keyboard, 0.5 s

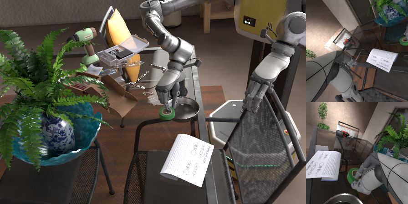R 11 730 894, 5 96 -27, -71 -16 -69, 1, tips 17 39 134, 17 63 135, 7 49 68, -11 47 60. L 289 583 737, 0 100 0, 74 0 68, 104, tips 9 10 133, 25 -112 135, 6 -113 135, -11 -113 131. Camera 1554, -5 61 79, 100 8 0

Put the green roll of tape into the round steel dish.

R> d54 f6 w78 i4 q4 l2 x1
